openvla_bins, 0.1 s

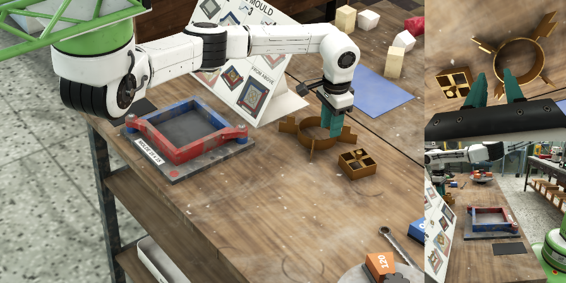R 303 -36 1769, 1 77 63, -39 -58 71, 33. Base. Camera 1164, -1 -77 -63

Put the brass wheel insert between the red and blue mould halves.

128 130 129 128 123 124 90 128 128 128
